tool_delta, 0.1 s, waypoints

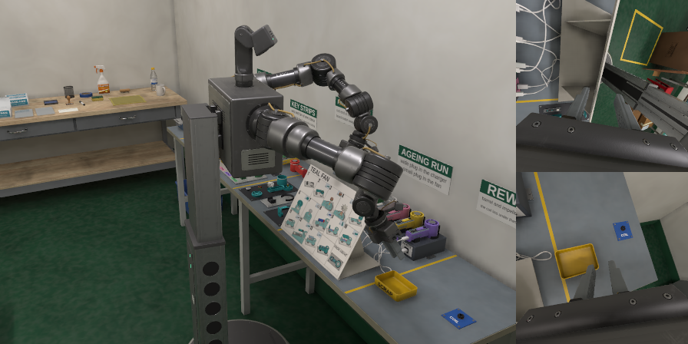R 440 812 1279, 53 84 -12, 34 -35 -87, 25. L 313 683 1636, -41 89 -20, -80 -46 -39, 46. Base. Camera 1782, 0 38 92, 100 1 0

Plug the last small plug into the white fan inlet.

R500499500500500500500 L499594499526501500500 B500500500
